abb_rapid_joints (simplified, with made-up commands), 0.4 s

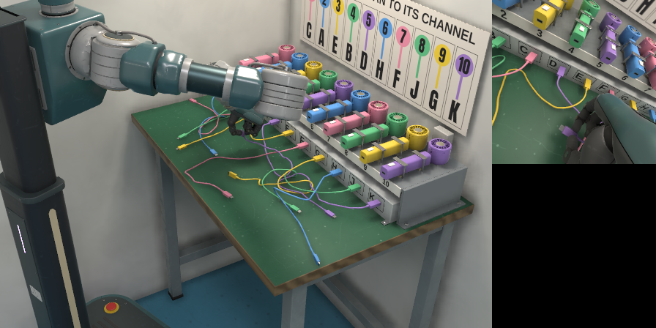R joints 77 61 -104 127 -143 75 -68, 446 -179 54, -5 19 -98, 86 -49 -14, 0, tips 19 35 107, 19 55 107, 7 45 63, -10 42 56, -22 41 51. Torso joints 701. Base. Camera -626 -1095 892, 64 54 -55, 65 -76 0
MoveAbsJ [76.7,61.2,-104.3,127.3,-142.7,74.9,-68.3], v10, fine, tool0;
g_MoveTo 0.3;
Set_thumb [18.6,34.8,107.1];
Set_index [18.7,55.5,107.2];
Set_middle [6.7,44.8,62.9];
Set_ring [-10.0,41.9,56.4];
Set_little [-21.7,41.5,51.4];
Set_torso [701.1];
Set_base [0.0,0.0,0.0];

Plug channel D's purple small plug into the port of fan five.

MoveAbsJ [78.7,57.8,-98.1,122.5,-126.4,84.6,-49.1], v80, fine, tool0;
g_MoveTo 0.0;
Set_thumb [19.7,54.7,92.1];
Set_index [22.7,38.1,95.5];
Set_middle [6.8,44.8,62.9];
Set_ring [-10.5,41.4,56.9];
Set_little [-21.1,40.6,52.1];
